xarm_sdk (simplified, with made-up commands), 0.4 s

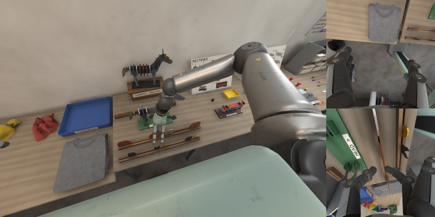R 433 -61 133, -7 28 -96, -99 12 10, 18, tips 0 -19 145, 23 100 132, 0 17 146, -23 102 129. L 340 446 460, 0 0 -100, 0 -100 0, 126, tips 0 76 145, 23 -74 147, 0 -74 147, -23 -74 147. Base. Head -16 53. Camera 125 -19 751, 57 -17 -80, -28 -96 0
right.set_servo_cartesian([433.2, -60.8, 133.2, 173.9, 15.4, -98.4])
right.set_gripper_position(119)
right.move_thumb(0.0, -18.7, 144.9)
right.move_index(23.0, 99.7, 131.8)
right.move_middle(0.0, 16.7, 146.3)
right.move_ring(-23.0, 101.8, 129.5)
left.set_servo_cartesian([339.9, 445.8, 460.4, 179.9, 0.1, 0.0])
left.set_gripper_position(850)
left.move_thumb(0.0, 75.7, 144.9)
left.move_index(23.0, -74.1, 146.5)
left.move_middle(0.0, -74.1, 146.5)
left.move_ring(-23.0, -74.1, 146.5)
base.move(0.0, 0.0, 0.0)
head.move(-16.1, 53.3)

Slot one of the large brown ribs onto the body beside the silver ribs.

right.set_servo_cartesian([422.0, -62.6, 120.7, 173.7, 15.1, -90.5])
right.set_gripper_position(124)
right.move_thumb(0.0, -18.8, 144.9)
right.move_index(23.0, 102.6, 128.9)
right.move_middle(0.0, 16.8, 146.3)
right.move_ring(-23.0, 101.8, 129.4)
left.set_servo_cartesian([339.8, 446.4, 459.9, 179.9, 0.2, 0.0])
base.move(-0.1, 0.0, 0.0)
head.move(-16.0, 53.3)
